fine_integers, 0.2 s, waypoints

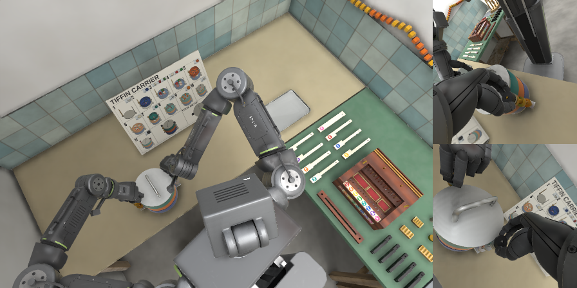R 394 -35 971, -12 -2 -99, 98 14 -12, 21, tips 12 23 104, 20 56 105, 5 55 105, -8 36 47, -18 35 43. L 423 135 970, 9 9 -99, 65 75 13, 20, tips 14 -23 104, 20 -56 105, 5 -56 105, -8 -35 47, -18 -35 43. Base. Camera 58 63 2026, 26 -26 -93, -71 -71 0
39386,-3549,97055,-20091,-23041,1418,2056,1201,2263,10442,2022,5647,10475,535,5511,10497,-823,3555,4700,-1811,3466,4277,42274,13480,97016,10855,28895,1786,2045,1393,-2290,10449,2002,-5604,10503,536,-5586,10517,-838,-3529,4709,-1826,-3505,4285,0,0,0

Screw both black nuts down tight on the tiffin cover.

39438,-3568,97096,-21143,-22018,1373,593,1453,3601,10067,1979,5218,10347,516,4971,10308,-830,3571,4677,-1747,3389,4339,42280,13364,97031,14631,27110,1701,594,1103,-3595,10142,1921,-5142,10388,529,-5002,10316,-841,-3604,4630,-1793,-3507,4276,5,-5,0
